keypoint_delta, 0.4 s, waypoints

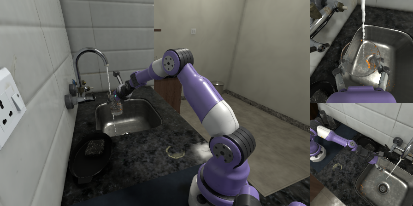R -196 317 698, -52 60 61, 76 0 65, 62. Camera 442, 0 43 90, 100 0 0

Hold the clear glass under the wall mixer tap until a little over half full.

R463498556508499509493499495
